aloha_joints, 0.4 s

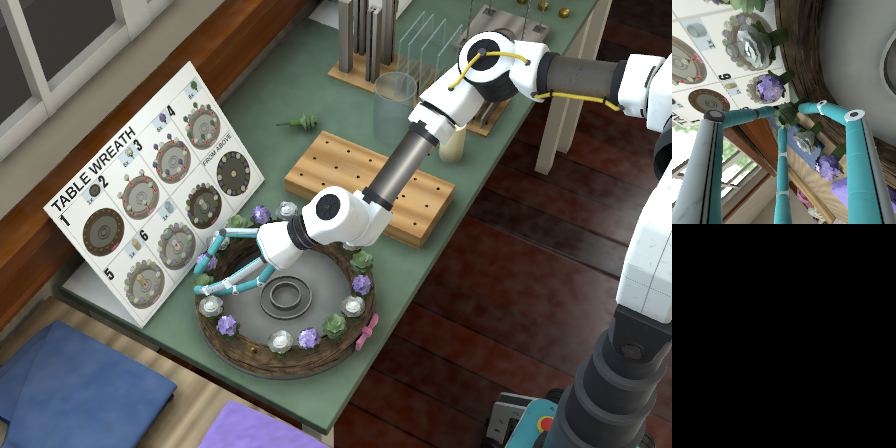R joints 80 3 -120 77 5 -32 -20, 705 274 873, 65 54 -54, -76 49 -42, 39, tips 0 -23 198, 27 16 199, -21 9 199. Torso joints 376. Base. Camera -1 936 2229, 33 -52 -78, -85 -53 -1
[1.392, 0.060, -2.102, 1.338, 0.089, -0.561, -0.342, 0.22, 0.000, -0.023, 0.198, 0.027, 0.016, 0.199, -0.021, 0.009, 0.199, 0.376, 0.000, 0.000, 0.000]

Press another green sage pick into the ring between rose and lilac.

[1.392, 0.061, -2.102, 1.338, 0.090, -0.560, -0.342, 0.31, 0.000, -0.032, 0.199, 0.029, 0.017, 0.200, -0.028, 0.016, 0.200, 0.376, 0.000, 0.000, 0.000]
